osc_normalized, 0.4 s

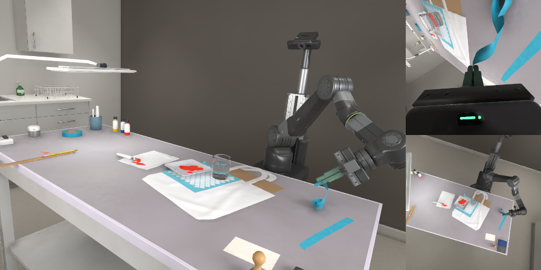R 573 329 136, 30 -73 -62, 10 67 -74, 2. Camera 1458 490 450, -79 -57 -23, -59 80 7

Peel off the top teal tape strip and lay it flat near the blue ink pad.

[0.292, -0.079, 0.306, -0.054, 0.008, 0.075, 1.00]
